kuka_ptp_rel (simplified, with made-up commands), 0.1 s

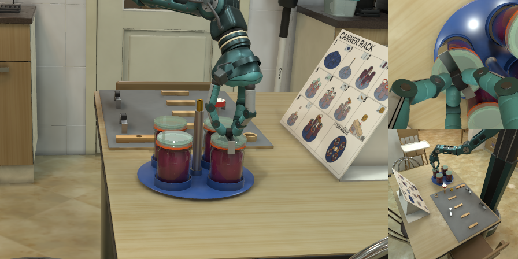R joints 57 36 50 -15 -48 -156, 362 -480 130, 0 0 -100, -26 97 0, 11, tips 0 -11 153, 18 10 154, -9 5 154. Torso joints 783. Base. Camera -175 -1592 509, 36 88 -30, 93 -36 5

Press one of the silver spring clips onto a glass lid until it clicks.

PTP_REL {A1 0.00, A2 0.31, A3 -1.02, A4 -0.16, A5 0.66, A6 0.24}
GRIP(0.0)
